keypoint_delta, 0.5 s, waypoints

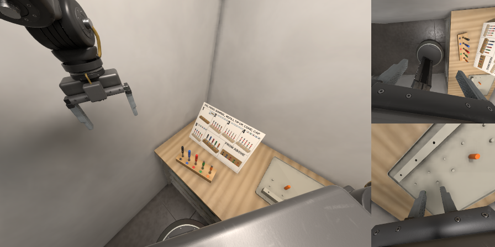R 665 658 109, -1 100 0, -32 0 95, 32. L -208 244 259, 4 100 -8, 88 0 48, 110. Base. Camera 787, 0 72 69, 100 0 0

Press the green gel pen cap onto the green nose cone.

R564557469501500501501500501 L500500500 B500500500
